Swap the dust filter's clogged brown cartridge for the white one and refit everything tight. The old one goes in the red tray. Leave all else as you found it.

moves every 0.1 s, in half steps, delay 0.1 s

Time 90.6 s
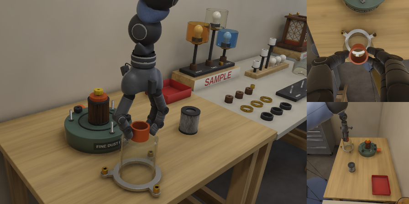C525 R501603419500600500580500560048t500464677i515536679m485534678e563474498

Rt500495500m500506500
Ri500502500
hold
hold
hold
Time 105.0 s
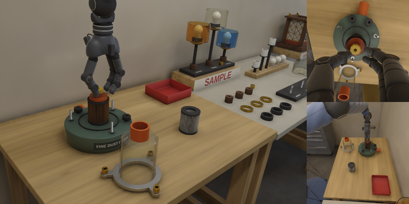C525 R469597470500600500569500572030t500472677i515525678m485524678e568476506

R511498501
R526498502
R509498495t500505499
R469498480
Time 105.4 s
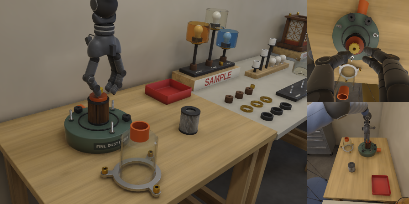C525 R472598470500600500569500572029t500473677i515525678m485525678e569476508

R444498488
R448498514t500501500
R457496528t500497500i500496499
R458496526t500496501i500497500
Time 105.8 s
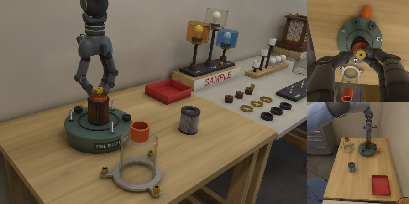C525 R462598471501600500570499572029t500477676i515527678m485531679e563478501

R484498522m500492498
R530498522m500490498
R549496508m500492498
R538494482m500499500
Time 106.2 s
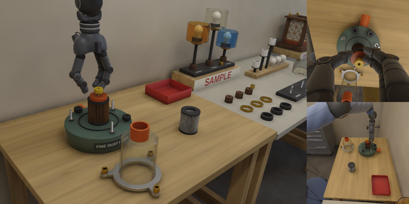C525 R462598477500600501570500572028t500474677i515525678m485524678e566478505

R527498464
R530500461t500503499
R535498477t500504499
R537496492t500505498m500501500
